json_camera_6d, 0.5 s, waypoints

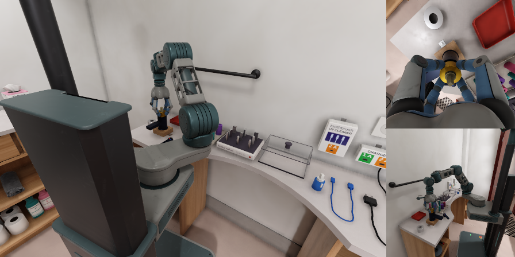R -186 -98 1057, -1 88 47, 91 20 -36, 41, tips 0 -30 156, 30 0 156, 0 30 156, -30 0 156. Base. Camera 1351, 1 -88 -47
{"arm": {"position": [-0.186, -0.098, 1.057], "rotation": [0.415, -0.422, 0.806, 0.910, 0.203, -0.362], "gripper": 0.041, "thumb": [0.000, -0.030, 0.156], "index": [0.030, 0.000, 0.156], "middle": [0.000, 0.030, 0.156], "ring": [-0.030, 0.000, 0.156]}, "base": [0.000, 0.000, 0.000]}

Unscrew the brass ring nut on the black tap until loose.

{"arm": {"position": [-0.186, -0.099, 1.056], "rotation": [-0.432, -0.431, 0.792, 0.902, -0.195, 0.386], "gripper": 0.026, "thumb": [0.000, 0.000, 0.139], "index": [-0.015, 0.000, 0.125], "middle": [0.000, -0.016, 0.125], "ring": [0.015, 0.000, 0.125]}, "base": [0.000, 0.000, 0.000]}
